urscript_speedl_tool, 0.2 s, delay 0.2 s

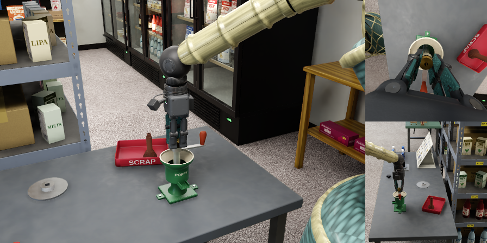R -24 478 945, -1 100 1, -29 -1 96, 25. Camera 664, 0 41 91, 100 1 0

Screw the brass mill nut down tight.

speedl(in_tool([0.001, 0.000, 0.000, 0.04, -0.03, -0.45]), a=5)
rq_move(163)
